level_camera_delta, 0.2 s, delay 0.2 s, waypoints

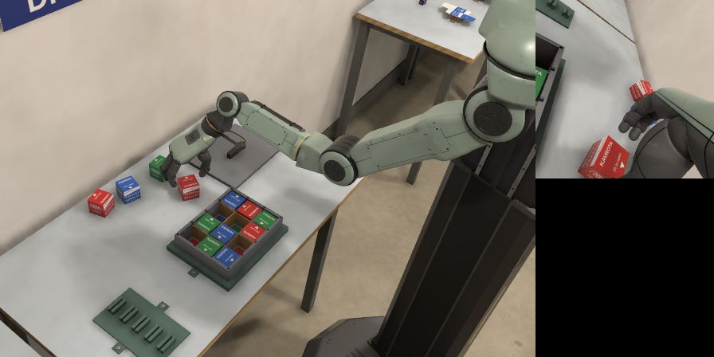R -127 1116 1169, -6 99 12, -91 0 -42, 68, tips 20 13 149, 31 100 150, 8 99 150, -13 49 79. Base. Camera 1189, 6 69 73, 100 -9 0

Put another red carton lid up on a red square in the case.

R501523500500500500485t500507500i500492500m500492500r500500500 B500500500
